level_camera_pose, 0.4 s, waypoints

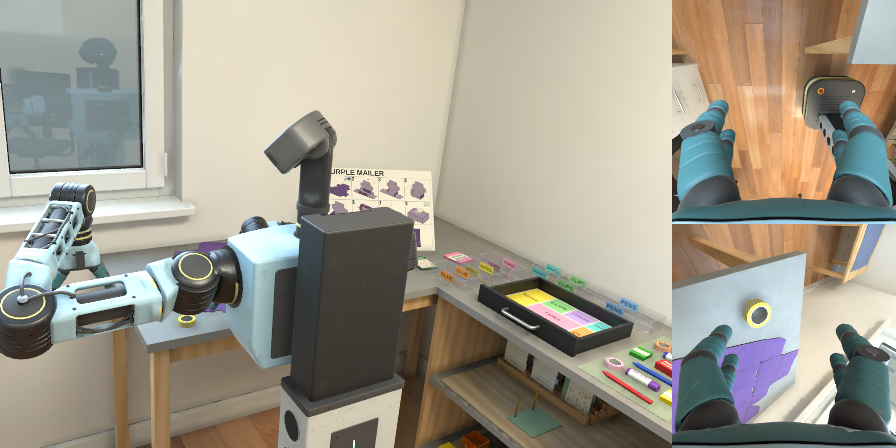R -299 665 1340, -68 73 -1, -68 -64 -37, 109, tips 19 -62 131, 19 63 131, -19 63 131, -19 -63 131. L -487 594 1106, 0 100 0, 85 0 52, 112, tips 19 66 131, 19 -66 131, -19 -66 131, -19 66 131. Base. Camera 1542, 3 32 95, 100 -9 0
R425666585432573499432436463109t500500500i500500500m500500500r500500500 L378648526500600500585500552112t500500500i500500500m500500500r500500500 B500500500

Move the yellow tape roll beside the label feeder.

R424670585447585499421451463097t500506500i500495500m500495500r500505500 L378649526500600500585500552112
